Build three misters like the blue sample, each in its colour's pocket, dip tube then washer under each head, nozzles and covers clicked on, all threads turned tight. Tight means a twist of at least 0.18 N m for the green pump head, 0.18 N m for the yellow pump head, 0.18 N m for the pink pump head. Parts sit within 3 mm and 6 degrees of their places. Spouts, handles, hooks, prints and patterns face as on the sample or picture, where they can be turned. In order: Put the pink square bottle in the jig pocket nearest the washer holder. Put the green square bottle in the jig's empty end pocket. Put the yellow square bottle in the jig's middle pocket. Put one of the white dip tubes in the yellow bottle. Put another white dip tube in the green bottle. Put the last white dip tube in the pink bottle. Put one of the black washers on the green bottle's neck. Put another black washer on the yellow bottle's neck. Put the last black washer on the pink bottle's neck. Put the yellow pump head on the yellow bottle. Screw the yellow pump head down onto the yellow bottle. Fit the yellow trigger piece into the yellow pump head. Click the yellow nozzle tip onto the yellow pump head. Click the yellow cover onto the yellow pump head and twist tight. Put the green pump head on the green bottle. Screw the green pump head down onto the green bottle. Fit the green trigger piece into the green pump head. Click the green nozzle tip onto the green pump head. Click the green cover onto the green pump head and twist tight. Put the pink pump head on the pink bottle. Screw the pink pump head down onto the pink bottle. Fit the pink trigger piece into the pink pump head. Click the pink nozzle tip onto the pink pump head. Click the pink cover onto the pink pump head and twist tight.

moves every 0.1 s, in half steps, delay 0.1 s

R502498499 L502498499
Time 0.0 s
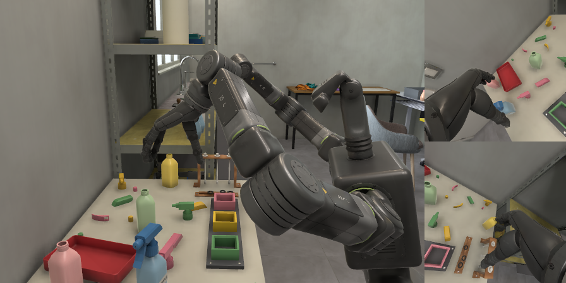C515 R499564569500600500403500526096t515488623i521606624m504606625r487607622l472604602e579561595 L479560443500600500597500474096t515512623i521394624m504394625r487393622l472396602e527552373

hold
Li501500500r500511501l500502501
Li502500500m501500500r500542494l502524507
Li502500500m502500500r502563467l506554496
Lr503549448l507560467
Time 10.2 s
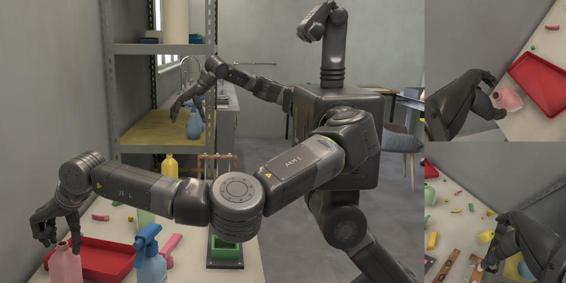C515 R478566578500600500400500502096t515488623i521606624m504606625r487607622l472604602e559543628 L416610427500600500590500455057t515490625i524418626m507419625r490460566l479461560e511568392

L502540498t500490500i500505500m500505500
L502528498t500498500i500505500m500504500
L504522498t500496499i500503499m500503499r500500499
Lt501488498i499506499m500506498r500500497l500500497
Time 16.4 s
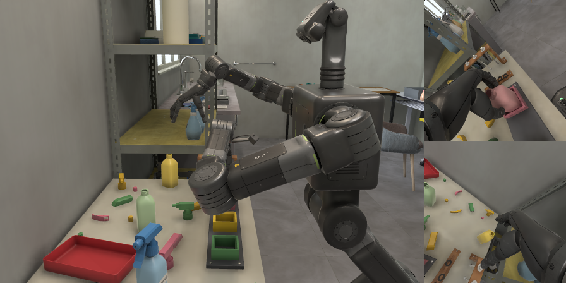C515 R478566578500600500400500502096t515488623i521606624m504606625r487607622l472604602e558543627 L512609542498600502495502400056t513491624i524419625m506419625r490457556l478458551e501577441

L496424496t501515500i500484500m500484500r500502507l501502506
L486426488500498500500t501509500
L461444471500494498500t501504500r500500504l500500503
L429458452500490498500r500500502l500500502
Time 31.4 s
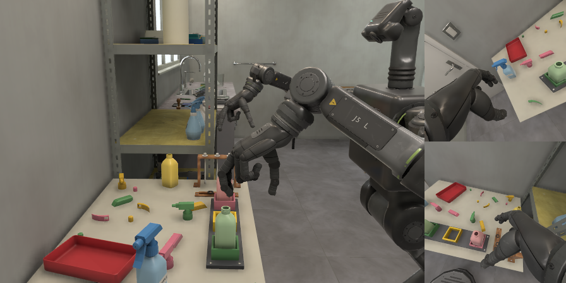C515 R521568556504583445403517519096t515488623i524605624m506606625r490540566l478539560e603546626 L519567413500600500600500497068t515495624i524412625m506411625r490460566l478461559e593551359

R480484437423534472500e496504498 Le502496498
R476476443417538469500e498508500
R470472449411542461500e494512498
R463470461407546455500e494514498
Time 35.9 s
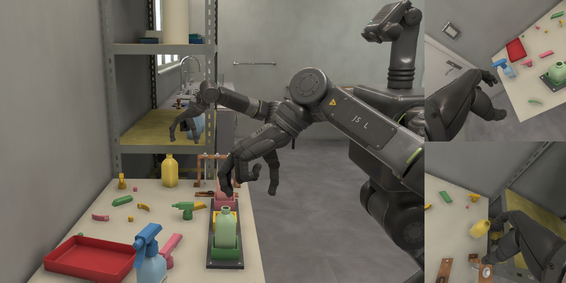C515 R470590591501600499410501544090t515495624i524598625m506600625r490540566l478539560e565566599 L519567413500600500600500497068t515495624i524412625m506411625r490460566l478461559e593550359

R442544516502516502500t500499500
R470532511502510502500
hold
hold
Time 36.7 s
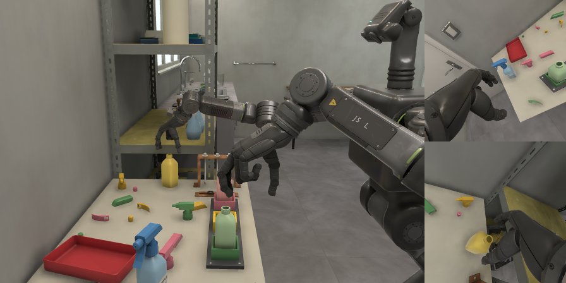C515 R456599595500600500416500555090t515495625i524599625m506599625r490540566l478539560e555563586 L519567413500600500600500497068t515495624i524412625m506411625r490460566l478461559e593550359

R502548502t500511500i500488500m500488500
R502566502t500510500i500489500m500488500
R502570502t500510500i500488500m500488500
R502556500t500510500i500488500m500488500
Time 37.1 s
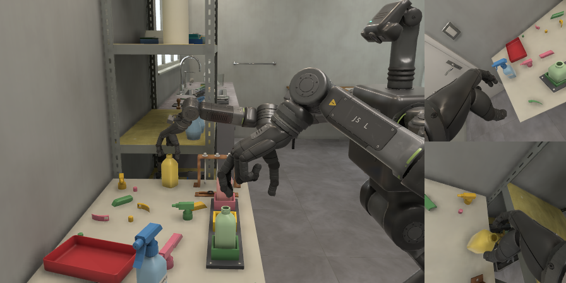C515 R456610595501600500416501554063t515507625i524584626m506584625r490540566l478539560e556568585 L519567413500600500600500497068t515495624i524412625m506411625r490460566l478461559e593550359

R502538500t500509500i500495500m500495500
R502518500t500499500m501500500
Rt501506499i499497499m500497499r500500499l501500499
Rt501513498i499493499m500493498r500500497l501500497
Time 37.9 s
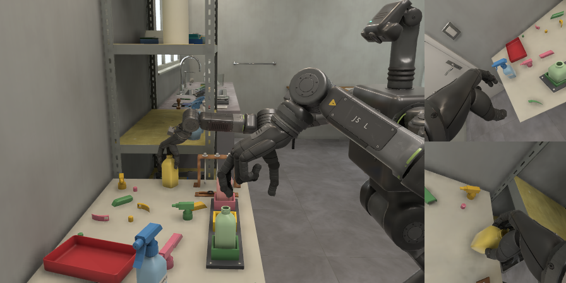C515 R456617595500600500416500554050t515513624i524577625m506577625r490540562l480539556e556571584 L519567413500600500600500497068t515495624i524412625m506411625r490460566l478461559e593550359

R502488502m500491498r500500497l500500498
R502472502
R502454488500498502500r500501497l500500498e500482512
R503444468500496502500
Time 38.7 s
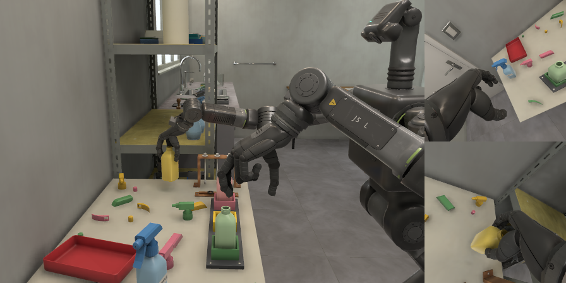C515 R458604579500600501413500549049t515512624i523576625m506576625r490541557l479540552e556568586 L519567413500600500600500497068t515495624i524412625m506411625r490460566l478461559e593550359

R552478370498478498500r500501499l500501499
R560480374498478498500e502514494
R568484374500476498500e502514494
R574488380500476500500e502516492
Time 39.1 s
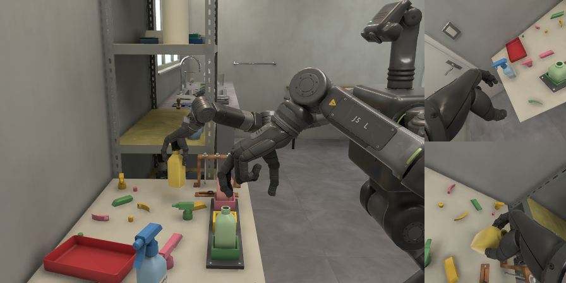C515 R471599550500600500406500534049t515512625i523576625m506576625r490542556l478541551e557573585 L519567412500600500600500497068t515495624i524412625m506411625r490460566l478461559e593550359

R580490381498474498500
R586490385498476498500
R593494387500476498500
R593498393500478500500
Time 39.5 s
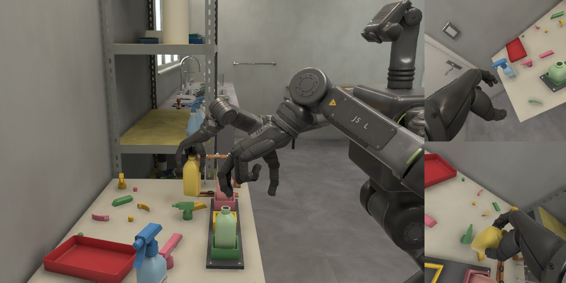C515 R487598527500600500402500518049t515512625i523576625m506576625r490542556l478541551e557577581 L519567412500600500600500497068t515495624i524412625m506411625r490460566l478461559e593550359

R597502397498480498500
R597506403498484498500e493518464
R586512421500488498500
R564516446500490500500
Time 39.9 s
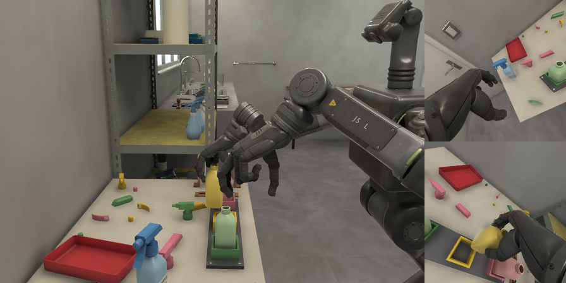C515 R505599507500600500400500506049t515512625i523576625m506576625r490542556l478541551e556581575 L519567412500600500600500497068t515495624i524412625m506411625r490460566l478461559e593551359

R539516471
R518508489
R504500500
hold
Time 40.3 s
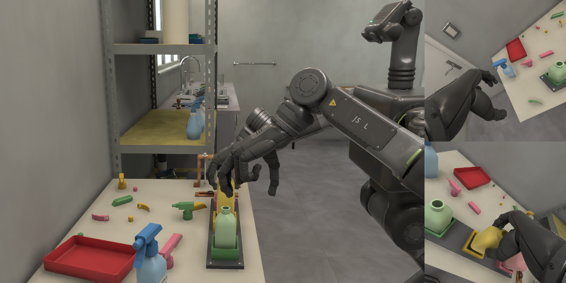C515 R510602503500600500400500504049t515512625i523576625m506576625r490542556l478541551e557584573 L519567413500600500600500497068t515495624i524412625m506411625r490460566l478461559e593551359

hold
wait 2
R502496504
hold
hold
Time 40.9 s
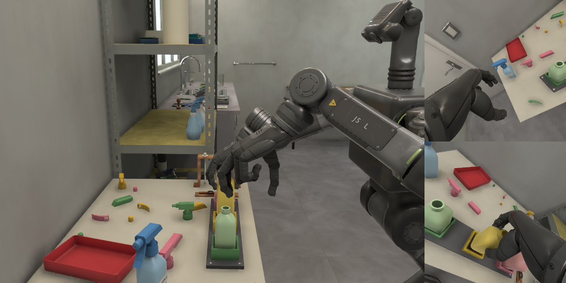C515 R510602504500600500400500504049t515512625i523576625m506576625r490542556l478541551e557584573 L519567412500600500600500497068t515495624i524412625m506411625r490460566l478461559e593551359

hold
R500516502500498500500
R500534502502496500500
R500548504
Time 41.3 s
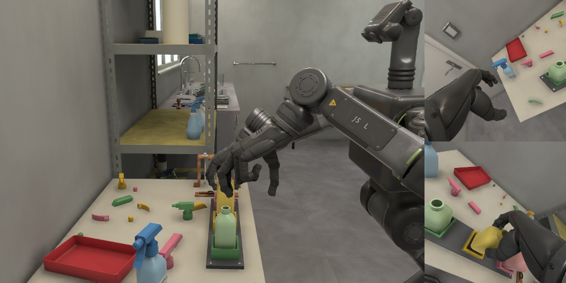C515 R510605504501600500400501502049t515512625i523576625m506576625r490542556l478541551e558585574 L519567412500600500600500497068t515495624i524412625m506411625r490460566l478461559e593551359

R500546504
R502538502
R502528502
R502514502
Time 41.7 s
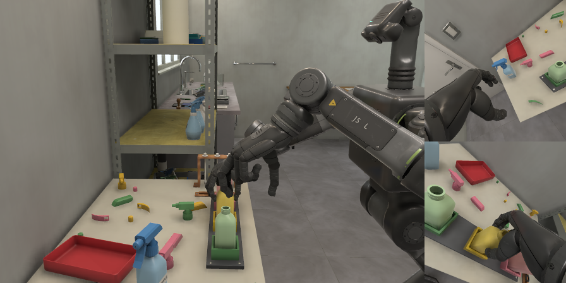C515 R510613504500600501400500502049t515512625i523576625m506576625r490542556l478541551e560589574 L519567412500600500600500497068t515495624i524412625m506411625r490460566l478461559e593551359

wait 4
R502498502t500509499i500496499m500496499
Rt499500500i500499500m500499500
R502496502t500499500i500501500m500501500
R500492502t500499500i500502500m500501500
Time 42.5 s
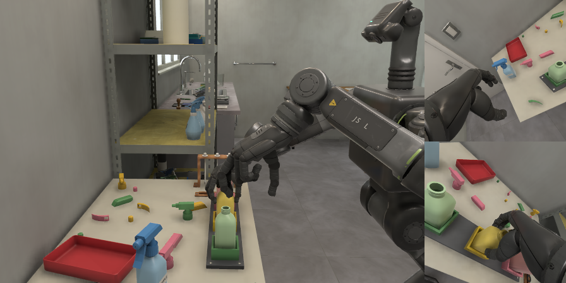C515 R510613504500600501400500502053t515510625i524577625m506578625r490542556l478541551e561589574 L519567412500600500600500497068t515495624i524412625m506411625r490460566l478461559e593551359

R500480502t500499500i500502500m500502500
R502466502t500498500i500502500m500503500
R502450500t500493500i500509500m500510500r500499504l500500502
R502440500t500494500i500509500l500499503e480470493
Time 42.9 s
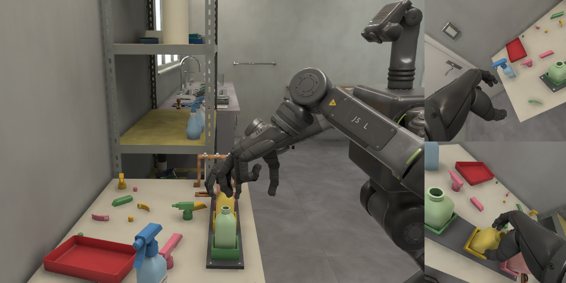C515 R510608504500600501400500502061t515507625i524582625m506583625r490542557l478541552e559587574 L519567413500600500600500497068t515495624i524412625m506411625r490460566l478461559e593551359

R502440502t500498500r500497504l501497504e480468495
R502448502r500499505l501499505
R502470502
Rt500501500r500501503l500500503
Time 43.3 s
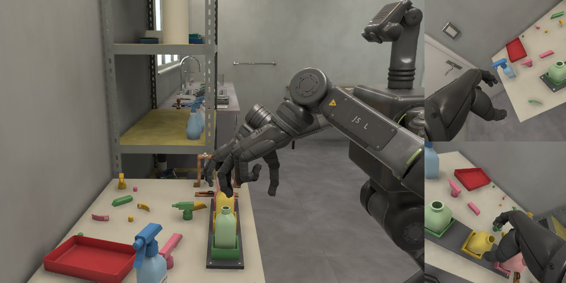C515 R510598504500600501400500502069t515505625i524588625m506589625r490540564l479539557e556582573 L519567412500600500600500497068t515495624i524412625m506411625r490460566l478461559e593551359

Rr500500502l500500502
hold
Rr500500501
hold
Ri499501500m500499500
Rt500496500i498505500m499487496
Rt500490500i495511500m498466481
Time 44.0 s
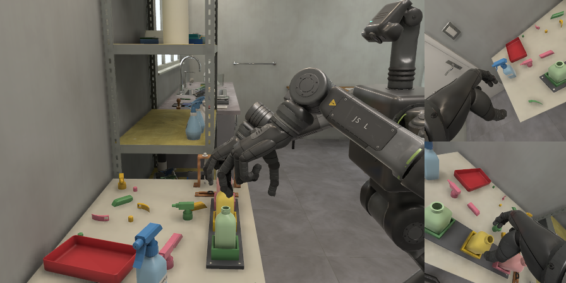C515 R510598504500600501400500502068t515505625i523589625m506588625r490540566l479539559e556582573 L519567412500600500600500497068t515495624i524412625m506411625r490460566l478461559e593551359

Rt500486499i493514499m499461463
Rt500488498i494511498m501474459
Rm501489474
hold
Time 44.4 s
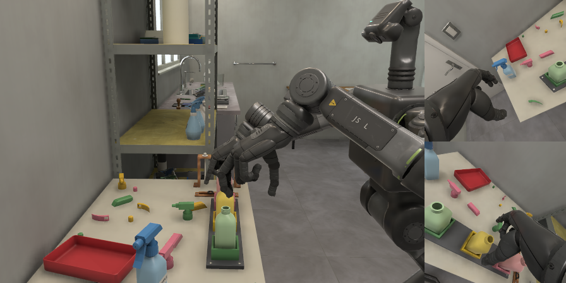C515 R510598504500600501400500502070t515490623i516604624m505545583r490540566l479539559e556582573 L519567412500600500600500497068t515495624i524412625m506411625r490460566l478461559e593551359

Rm501499494
hold
hold
hold
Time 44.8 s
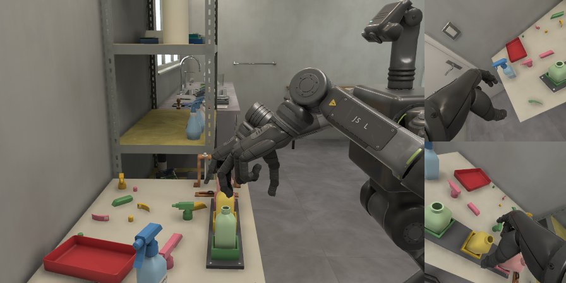C515 R510598504500600501400500502070t515488623i515603624m507544574r490540566l479539559e556582573 L519567412500600500600500497068t515495624i524412625m506411625r490460566l478461559e593551359

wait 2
R501496526498502500500t501506502i500498501
R500492552498506500500t501513502i500493501
R497488590500512500500t500516501i500488501
R498486614500516500500t500512500i500488500
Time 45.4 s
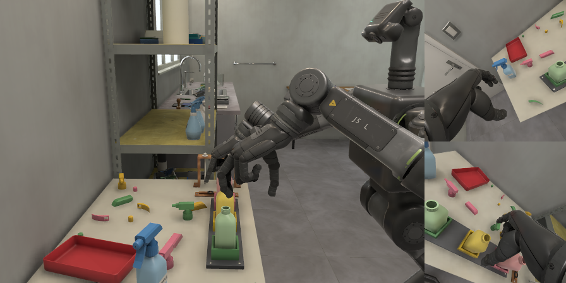C515 R510598510500600500400500504058t516498625i515598626m507544574r490540566l479539559e559582579 L519567412500600500600500497068t515495624i524412625m506411625r490460566l478461559e593551359

R496482632500520500500t500510500i500490500e543486587
R496480634500522500500t500512500i500489500e547480585
R494480634500526500500t500512500i500489500e548478579
R494480636500528500500i500490500e554478574
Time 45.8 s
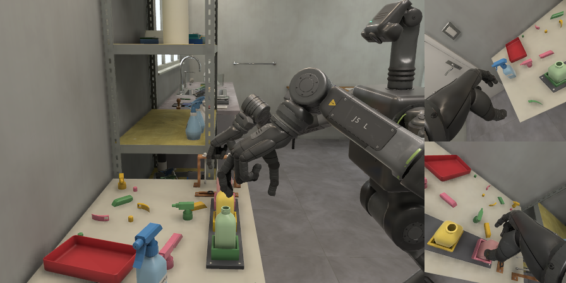C515 R509594536500600500402500518035t515513625i515582626m507544574r490540566l479539559e568579596 L519567413500600500600500497068t515495624i524412625m506411625r490460566l478461559e593551359

R496482636500528500500t500503499i500496499
R496482636500528500500t500498500i500498500
R496484638500528500500t500499500i500498500
R494486636500526500500t500506499i500491499m500500499r500500499l500500499
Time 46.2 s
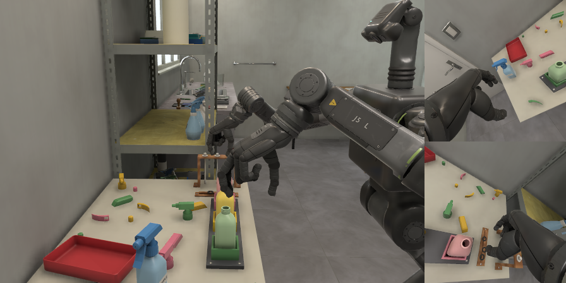C515 R507591562501600499407501537028t515517624i515576625m507544574r490540566l479539559e579574609 L519567413500600500600500497068t515495624i524412625m506411625r490460566l478461559e593550359

R494492634500522500500t500502500i500499500m499500500r499500500l500500501
R494498626500518500500l500500501
R497508598500514500500m500500501r500500501
R498516566500510500500e533488521
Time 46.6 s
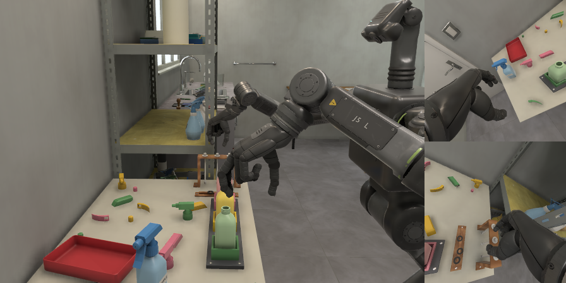C515 R506590588501600499413501550024t515519624i516573625m506543574r490540566l478539560e590570617 L519567413500600500600500497068t515495624i524412625m506411625r490460566l478461559e593550359

R501514534
hold
hold
R500498498
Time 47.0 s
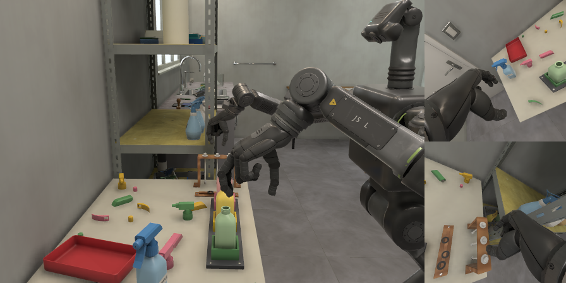C515 R506592595501600499415501553025t515519624i516574626m506543574r490540566l478539560e592569619 L519567413500600500600500497068t515495624i524412625m506411625r490460566l478461559e593550359

hold
R500506498t500506500i500495500
R500520496502500502500
R500534496t500505500i500495500
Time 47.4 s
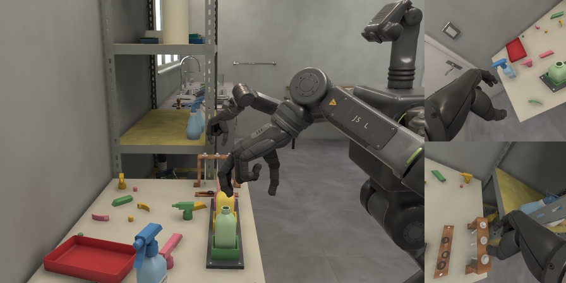C515 R506593594501600499415501553020t515522624i516571626m506543574r490540566l478539560e593570619 L519567413500600500600500497068t515495624i524412625m506411625r490460566l478461559e593550359

R500542498t500504500i500495500
R500540500t500504500i500495500
R500534500t500504500i500495500
R502520500t500504500i500495500
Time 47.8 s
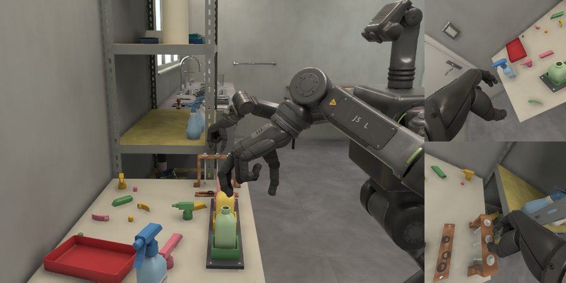C515 R506601594500600500415500553012t515527624i516565626m506543574r490540566l478539560e594573618 L519567413500600500600500497068t515495624i524412625m506411625r490460566l478461559e593550359

R502510500t500504500i500494500
Rt499504500i500494500
Rt499505500i500494500
Rt500505500i501493500
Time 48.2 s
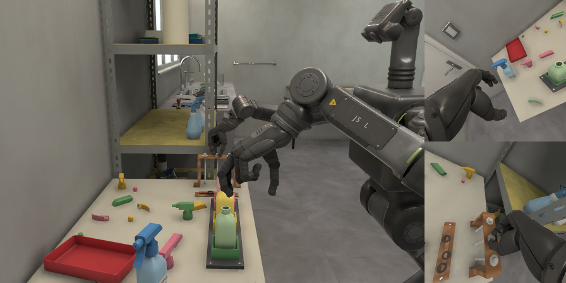C515 R506603594500600500415500553004t515532624i516559626m506543574r490540566l478539560e595573619 L519567413500600500600500497068t515495624i524412625m506411625r490460566l478461559e593550359

Rt500501500i501493500
Rt501504499i501495498l500500499
R502498500t501508497i502491496m500500498r500500498l501500498
R502488498t501513496i502489495m500500497r500500497l501500497
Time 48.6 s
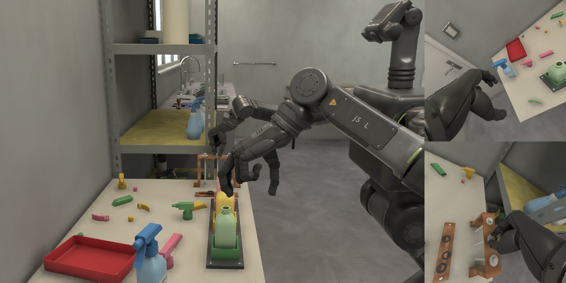C515 R506603594500600500415500553002t515533625i516555627m506543574r490540566l478539560e595573619 L519567413500600500600500497068t515495624i524412625m506411625r490460566l478461559e593550359

R502470498t501513496i502488495m500500497r500500497
R502446500t501508498i501491497m500500497r500500497l501500497
R502424500t501505499i500495498m500500497r500500497
R500404500m500500497r500500497l500500498
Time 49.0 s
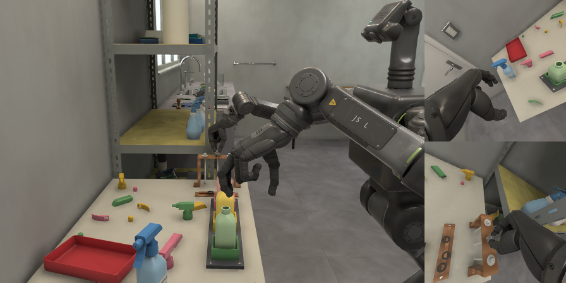C515 R506596594500600500415500553001t514534624i516556626m506544570r490540562l479539556e593571618 L519567413500600500600500497068t515495624i524412625m506411625r490460566l478461559e593550359

R500390498t502506498m500500497r500501498l500501498
R500392500
R502402496
R503422472e457468483
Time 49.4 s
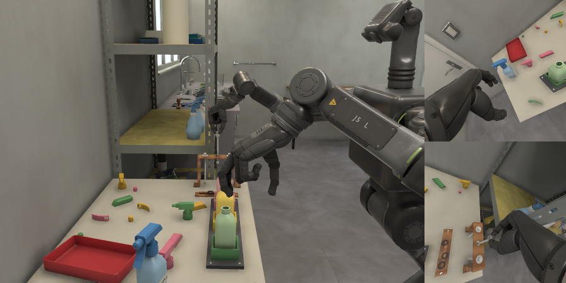C515 R506576594500600500415500553001t515534624i516557626m506544567r490540560l479540554e585565616 L519567413500600500600500497068t515495624i524412625m506411625r490460566l478461559e593550359

R504442442e457466481
R505460406e453458477
R506468384e449444474
R508476368502498500500i501494498r500501500e445434468
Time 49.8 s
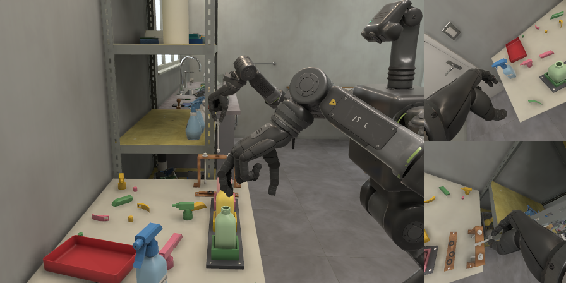C515 R506565581500600500415500553001t515534624i516557626m506544567r490541560l479540554e576556612 L519567413500600500600500497068t515495624i524412625m506411625r490460566l478461559e593550359

R510482368i501493498r500501499e445426460
R510486368500498502500t501508498i501491497m500501499e444424450
R510488368t501509498i502490497m500501498r499501498l500501499e446420442
R510492368500498502500t501510497i502489496m500500497l500501498e448414432
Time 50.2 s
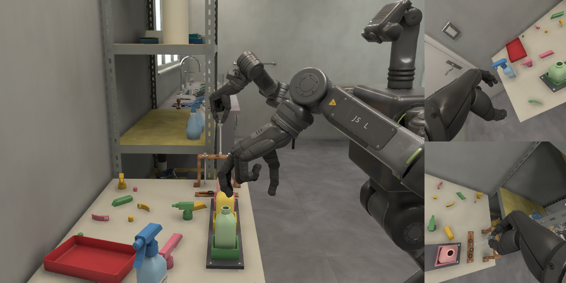C515 R508562554499600501415498552001t515534624i516556626m506544566r490541559l479540554e565541603 L519567413500600500600500497068t515495624i524412625m506411625r490460566l478461559e593551359

R508494370t502512497i502488496m500500497r500501498e454410421
R508498370r500501498e459406411
R510500368498498500500e467404399
R510504372l500501499e475412395
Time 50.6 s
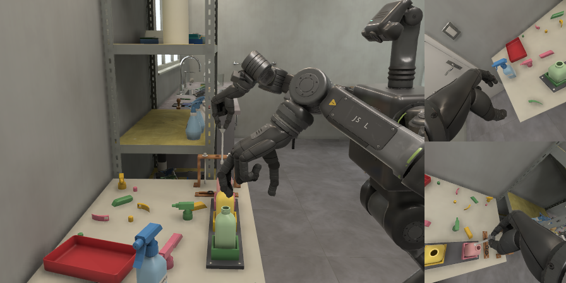C515 R509562528498600502414498551001t515534624i516556626m506545563r490543557l479541552e557523585 L519567412500600500600500497068t515495624i524412625m506411625r490460566l478461559e593551359

R508508382500498502500e483424394
R507514412e485458416
R506518446e488488448
R503514476
